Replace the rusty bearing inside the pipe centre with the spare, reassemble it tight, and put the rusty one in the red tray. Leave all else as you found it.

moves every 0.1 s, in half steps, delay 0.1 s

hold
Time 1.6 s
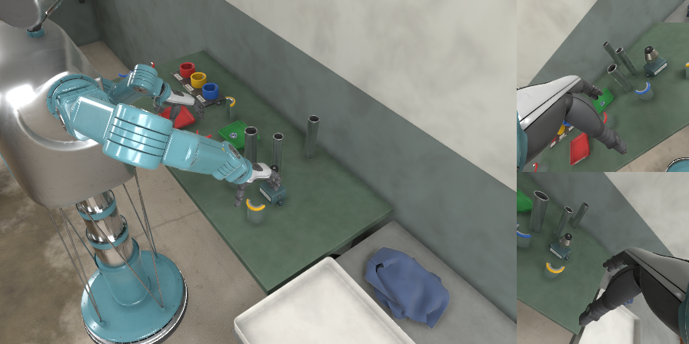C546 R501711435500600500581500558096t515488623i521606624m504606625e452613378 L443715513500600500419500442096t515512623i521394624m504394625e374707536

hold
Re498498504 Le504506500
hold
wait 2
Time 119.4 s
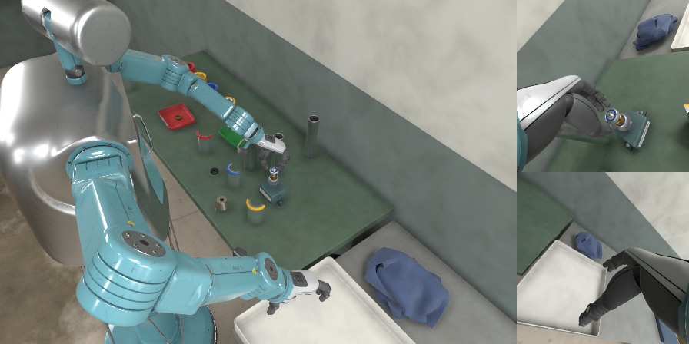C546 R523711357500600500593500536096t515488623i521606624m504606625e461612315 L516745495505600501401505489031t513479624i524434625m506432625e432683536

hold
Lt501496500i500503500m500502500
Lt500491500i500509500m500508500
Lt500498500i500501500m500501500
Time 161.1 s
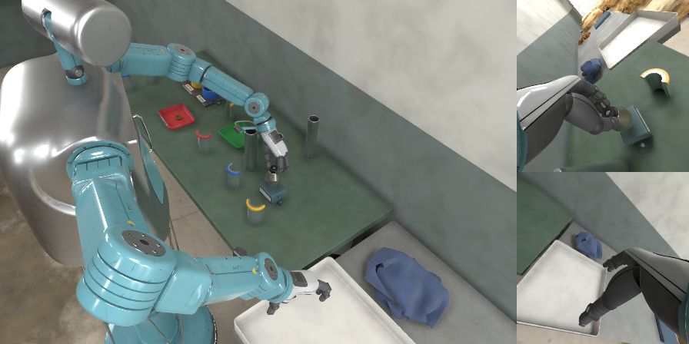C546 R523711356500600500593500536096t515488623i521606624m504606625e461612315 L517747495500600500429500571026t522475624i524432626m506436625e439673536

L500462500500502500500t496513500i500489500m500483500
L500440503500496500500t495515500i499486500m501482500
L500440503501484501500t496510500i499490500m501488500
L500448500500472503500t497505500e499454523
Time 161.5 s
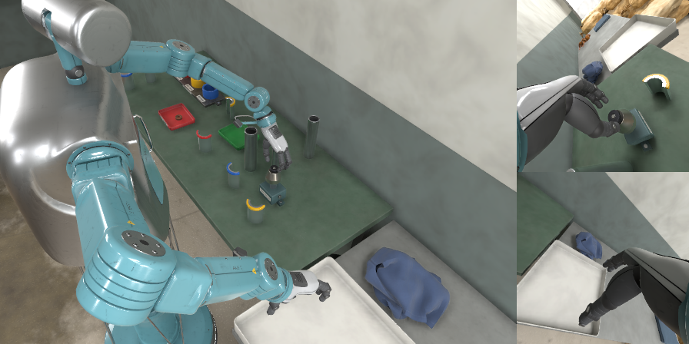C546 R523711356500600500593500536096t515488623i521606624m504606625e461612315 L517738495500600500429500570055t518488625i524418626m506418625e438668540

L500448500499466501500m500499500e496456522
L499446499500464500500
L499448499500464500500
L500450500499468499500
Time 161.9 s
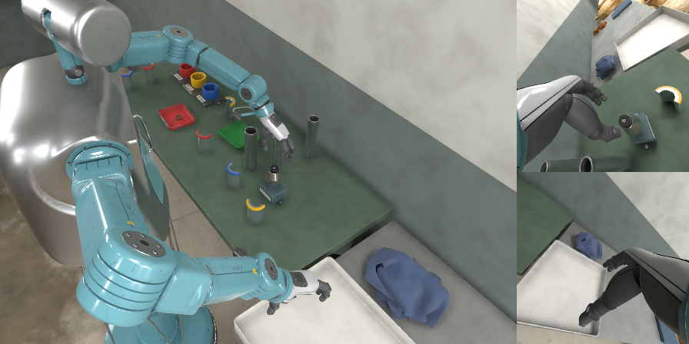C546 R524711356500600500593500536096t515488623i521606624m504606625e461612315 L517728495500600500415499553060t516491625i524416626m507416625e437661544

L501458501499472499500
L500472500500480500500
L500488500
hold
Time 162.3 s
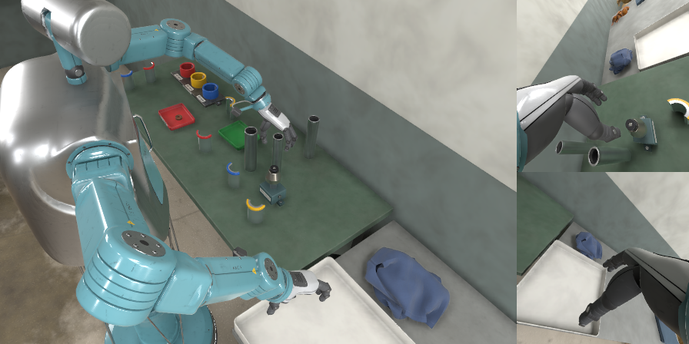C546 R523711356500600500593500536096t515488623i521606624m504606625e461612315 L517719495501600500406500535060t516491625i524415626m506416625e436657546

L500500500
hold
hold
hold
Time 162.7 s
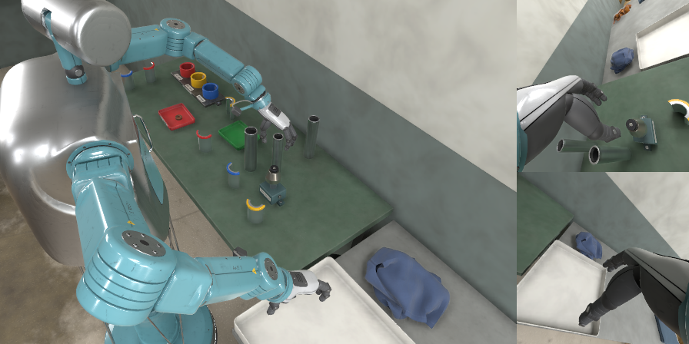C546 R523711356500600500593500536096t515488623i521606624m504606625e461612315 L517719495500600500406500535060t516491625i524415626m506416625e436657546

hold
hold
hold
hold
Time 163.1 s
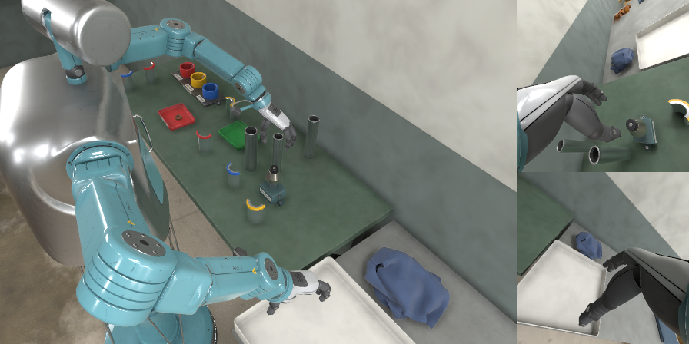C546 R523711356500600500593500536096t515488623i521606624m504606625e461612315 L517719495500600500406500535060t516491625i524415626m506416625e436657546

done
